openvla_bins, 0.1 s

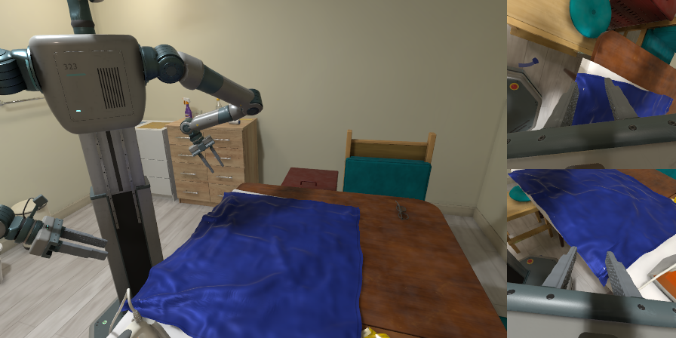R -442 234 841, 74 40 54, 45 31 -84, 55. L -193 -8 1518, 50 79 34, 84 -54 0, 50. Camera 1446, -4 -93 -36

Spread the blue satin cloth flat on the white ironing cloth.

128 128 128 128 128 128 109 128 128 127 128 128 128 100
